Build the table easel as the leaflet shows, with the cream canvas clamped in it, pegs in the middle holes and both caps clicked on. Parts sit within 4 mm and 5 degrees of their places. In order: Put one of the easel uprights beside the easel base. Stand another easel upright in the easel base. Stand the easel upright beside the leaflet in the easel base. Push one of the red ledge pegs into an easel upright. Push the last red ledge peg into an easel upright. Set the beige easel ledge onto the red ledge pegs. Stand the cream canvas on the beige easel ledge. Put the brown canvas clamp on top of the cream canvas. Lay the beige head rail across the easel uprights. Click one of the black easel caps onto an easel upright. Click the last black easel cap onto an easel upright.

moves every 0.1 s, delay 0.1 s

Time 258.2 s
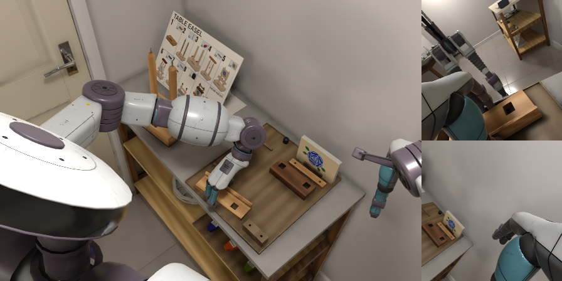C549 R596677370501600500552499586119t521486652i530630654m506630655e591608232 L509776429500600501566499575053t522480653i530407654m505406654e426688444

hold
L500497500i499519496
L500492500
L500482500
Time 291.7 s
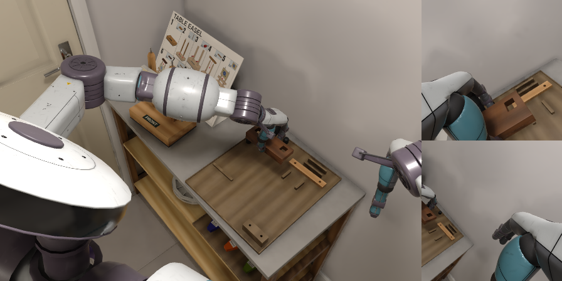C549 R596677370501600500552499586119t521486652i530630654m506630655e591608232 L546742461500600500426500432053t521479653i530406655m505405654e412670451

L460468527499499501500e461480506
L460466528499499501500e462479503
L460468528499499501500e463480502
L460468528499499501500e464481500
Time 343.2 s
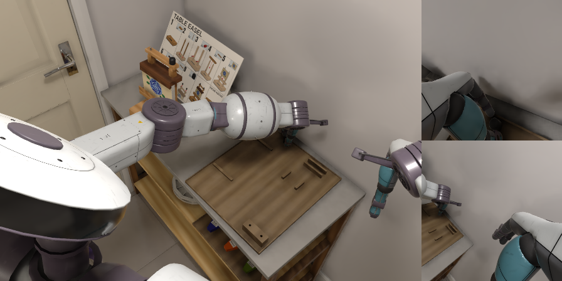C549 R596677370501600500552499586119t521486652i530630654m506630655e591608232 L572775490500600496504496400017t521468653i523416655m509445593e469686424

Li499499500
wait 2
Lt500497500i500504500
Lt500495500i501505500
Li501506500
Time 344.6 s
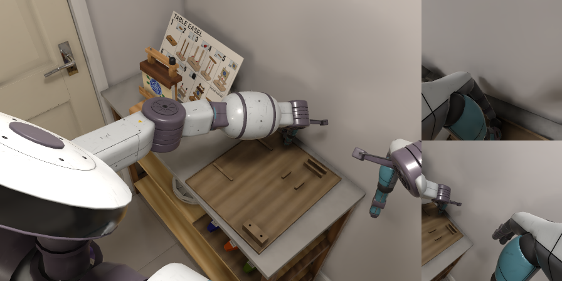C549 R596677370501600500552499586119t521486652i530630654m506630655e591608232 L572775490499600496504496400006t521462653i524426654m509445591e469686424

Lm500500496
Lt502483495m500500496
Lm500500496
hold
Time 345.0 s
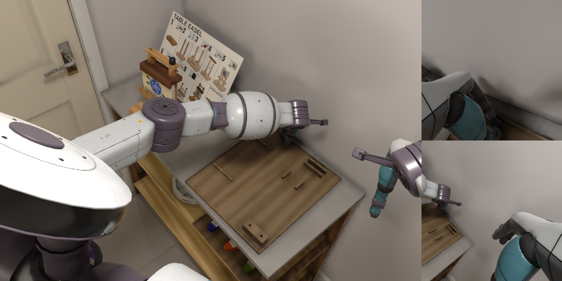C549 R596677370501600500552499586119t521486652i530630654m506630655e591608232 L572775490499600496504496400005t521461653i524426654m509446586e469686424

Lm500500496
L500497499
L500492500m500500497
L499482501
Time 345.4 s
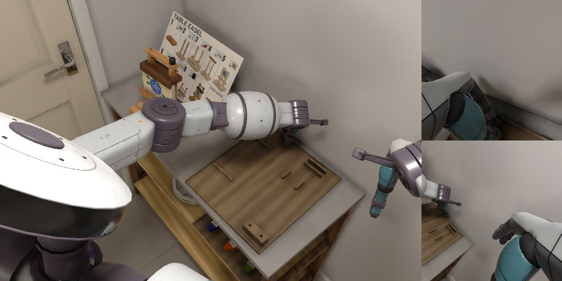C549 R596677370501600500552499586119t521486652i530630654m506630655e591608232 L572774489499600496504496400005t521461653i524426654m509446581e469686424

L497474501500501500500t503483495m500499498
L489467503499502500500
L480464507499504500500e466480528
L468463512499506500500e454478533
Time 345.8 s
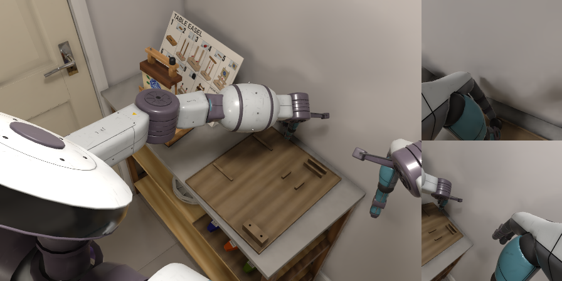C549 R596677370501600500552499586119t521486652i530630654m506630655e591608232 L570765490499600496502496400005t521461653i524426654m509445579e463682429

L460465514498508500500e446479533
L455467516498509500500e442481530
L454467516498509500500e443481526
L454467516498509501500e444481522
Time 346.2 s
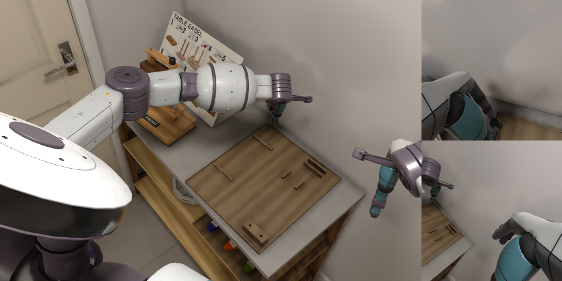C549 R596677370501600500552499586119t521486652i530630654m506630655e591608232 L556751495499600496492496400006t521461653i524426654m509445579e443673443

L453467516497510501500e445482518
L453467516497510501500e446482515
L453466517498509500500e447481511
L454468516498509500500e450483508
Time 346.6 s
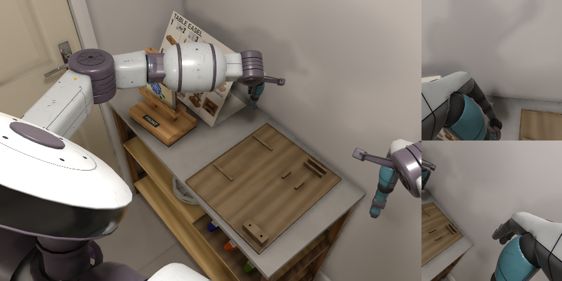C549 R596677370501600500552499586119t521486652i530630654m506630655e591608232 L537737502497600494479494402006t521461653i524426654m509445579e420666451

L454467517498509500500e451484505
L454467516498510500500e453484504
L454467516498509501500e454484501
L455467516498509501500e457485499
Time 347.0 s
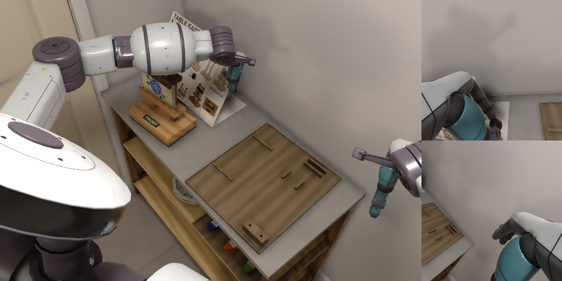C549 R596677370501600500552499586119t521486652i530630654m506630655e591608232 L518724508496600493467492406006t521461653i524426654m509445579e400659453

L456464517498509500500e458485497
L455465516498508500500e461486496
L456464516499508500500e465486496
L457463516499508500500e467486495
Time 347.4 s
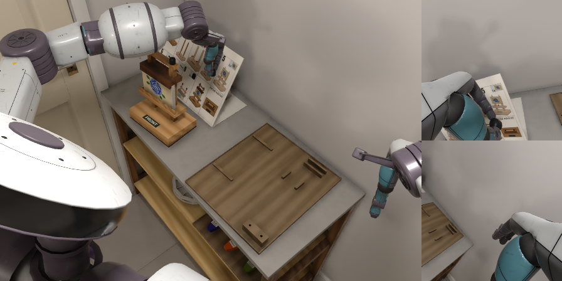C549 R596677370501600500552499586119t521486652i530630654m506630655e591608232 L498708515495600492455490411006t521461653i524426654m509445579e379651452

L457465516499508501500e469488494
L457464516499508501500e471488493
L457463516499508500500t503483495i502515495e472488492
L457464516499508500500e475489492
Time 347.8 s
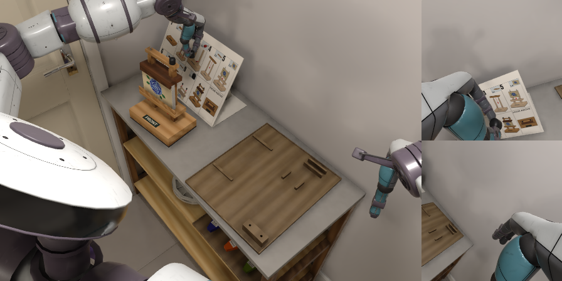C549 R596677370501600500552499586119t521486652i530630654m506630655e591608232 L483696521493599492446490417006t521461653i524426654m509445579e370648450

L457466515498508500500e479490493
L458467516499508501500e482490494
L459472515499508501500e482492493
L464489513499506500500
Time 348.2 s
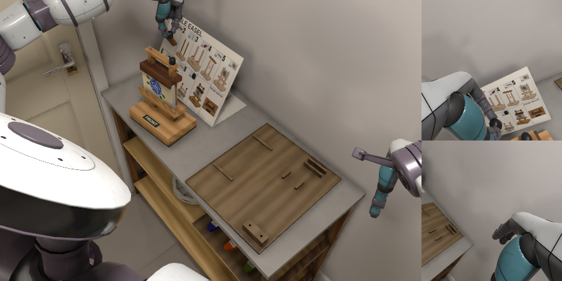C549 R596677370501600500552499586119t521486652i530630654m506630655e591608232 L465681528492599491437488423006t522461653i524426654m509445579e360643447

L470506511499504500500
L477530509
L483540507
L489539505
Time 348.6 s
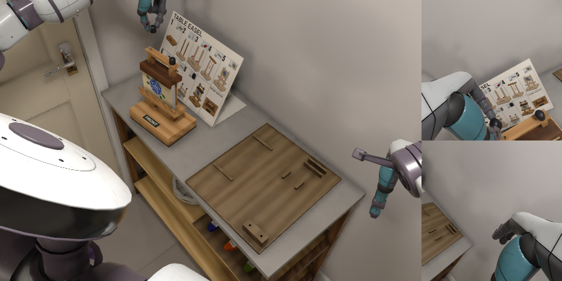C549 R596677370501600500552499586119t521486652i530630654m506630655e591608232 L452682532491599491432487428006t522461653i524426654m509445579e354645445

L493530502
L497518500e496504498
L499510499e498500499
L500503500
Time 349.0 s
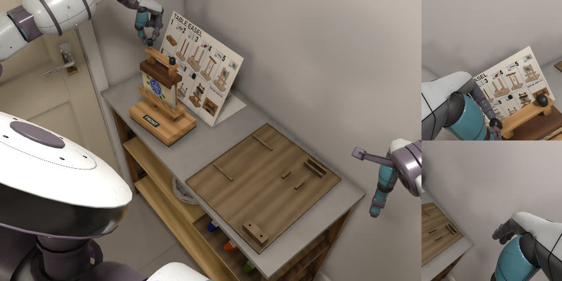C549 R596677370501600500552500586119t521486652i530630654m506630655e591608232 L449696534491599491432487428006t522461653i524426654m509445579e351650444

hold
hold
hold
hold
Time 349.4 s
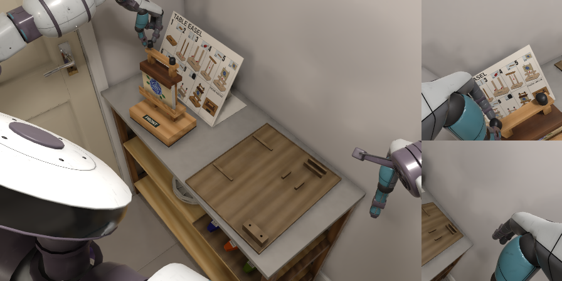C549 R596677370501600500552499586119t521486652i530630654m506630655e591608232 L449696534491599491432487428006t522461653i524426654m509445579e351650444

hold
L501500500499500501500
L502502501
L502503502498500502500
L501505502
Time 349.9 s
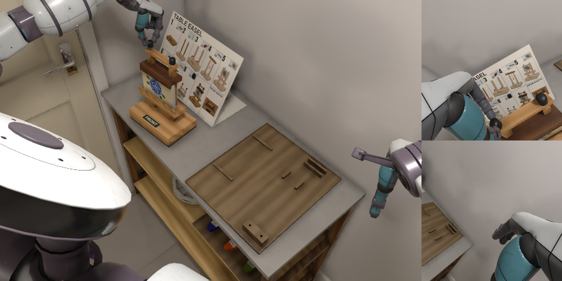C549 R596677370501600500552499586119t521486652i530630654m506630655e591608232 L449697534490599490432486428006t522461653i524426654m509445579e353650445

L501504502499500501500
L500505500
L500505500
L499506499
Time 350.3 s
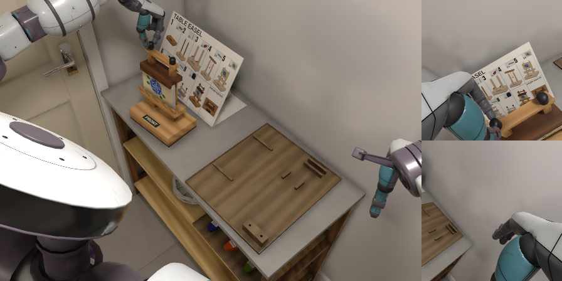C549 R596677370501600500552500586119t521486652i530630654m506630655e591608232 L449698534489599488432484428006t522461653i524426654m509445579e354650445

L500506500
L500505500
hold
L500503500
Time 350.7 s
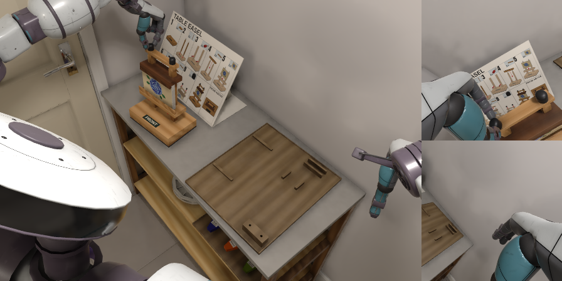C549 R596677370501600500552499586119t521486652i530630654m506630655e591608232 L449700534489599489432484428006t522461653i524426654m509445579e354651445

hold
L500500501
L500500500
L500501500
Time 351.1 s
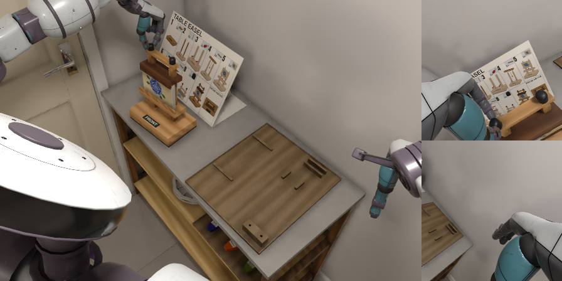C549 R596677370501600500552499586119t521486652i530630654m506630655e591608232 L449700534489599488432484428006t522461653i524426654m509445579e354651445

hold
hold
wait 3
L500502500
L500503500t503482495
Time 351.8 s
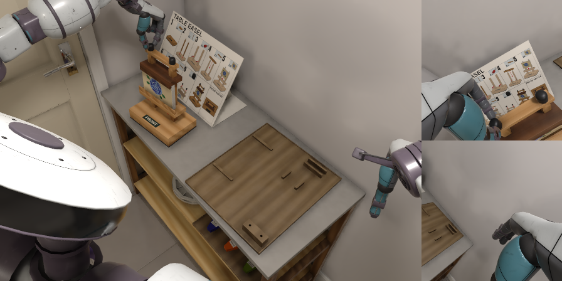C549 R596677370501600500552499586119t521486652i530630654m506630655e591608232 L449700534489599488432484428006t522461653i524426654m509445579e354651445

L500504500
L499505500
L499507500
L499508500
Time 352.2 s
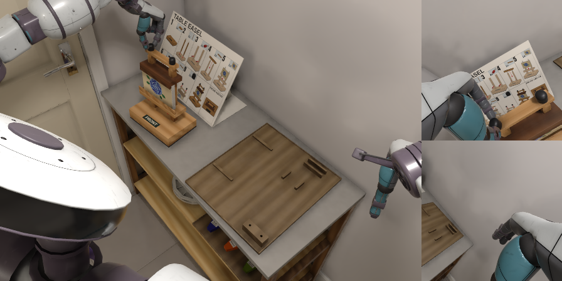C549 R596677370501600500552499586119t521486652i530630654m506630655e591608232 L449700534489599489432484428006t522461653i524426654m509445579e354651445

L500509500
L499509500
L499510500
L499509501
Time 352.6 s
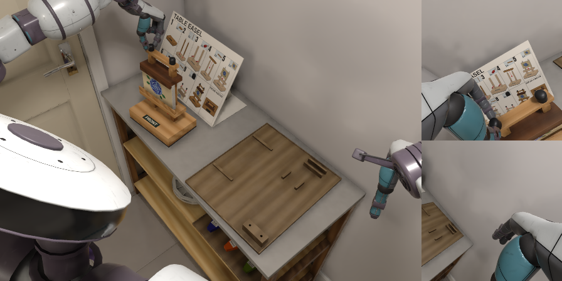C549 R596677369501600500552499586119t521486652i530630654m506630655e591608232 L449701534489599489432484428006t522461653i524426654m509445579e354652445

hold
hold
L499507501
L499505501t503487496i502511497
Lt501495499i501504499
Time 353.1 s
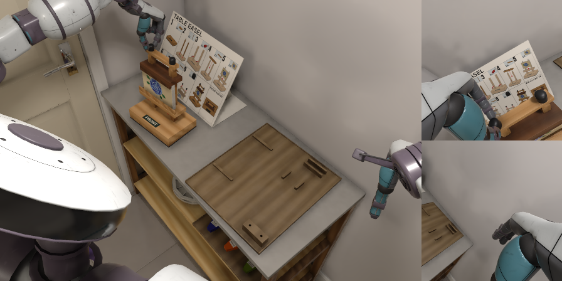C549 R596677369501600500552499586119t521486652i530630654m506630655e591608232 L449701534489599489432484428006t522461653i524426654m509445579e354652445

Lt500501500i500499500
hold
Lt500501500
Li500499500
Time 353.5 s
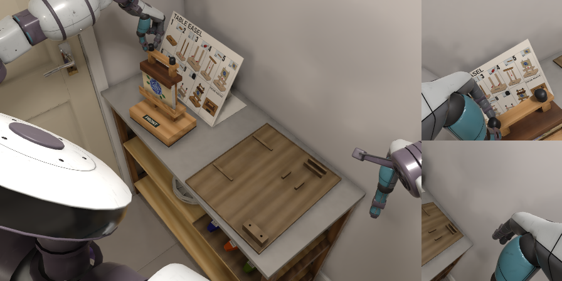C549 R596677370501600500552499586119t521486652i530630654m506630655e591608232 L449702534489599488432484428008t522463653i524424654m509445579e354652445

Lt500503500i499497500
Lt500505500i499493500m500500502
Lt500505500i499493500m500500505
Lt500503500m500500507
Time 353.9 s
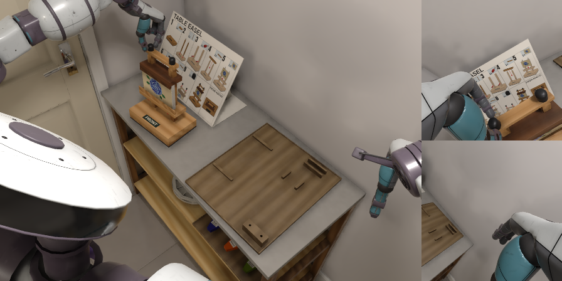C549 R596677370501600500552499586119t521486652i530630654m506630655e591608232 L449702534489599489432484428016t521468653i523418654m509445581e353652445

L500500500t500501500m499500507
L500496500t500499500m499499505
L500491500m500500503
L501483501m500500503
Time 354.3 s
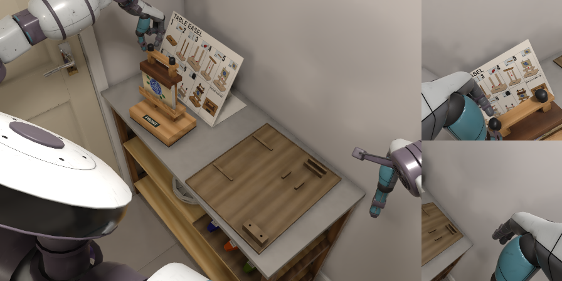C549 R596677370501600500552499586119t521486652i530630654m506630655e591608232 L449700534489599489432484428018t521468653i523416655m508445588e354651445

L502478500m500500503
L502472498
L501469494t500503500i500497500m500500502
L500465488t500507500i499494500e496485498
